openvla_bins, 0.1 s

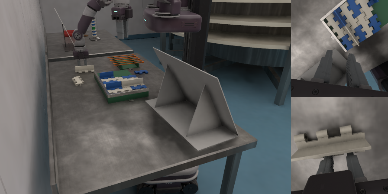R -416 -189 1518, 1 90 44, -97 12 -23, 29. L -102 -279 1034, 0 89 45, 42 -41 81, 30. Base. Camera 520, 0 -90 -44

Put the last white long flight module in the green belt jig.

128 128 128 128 128 128 0 128 128 128 128 128 128 81 128 128 128
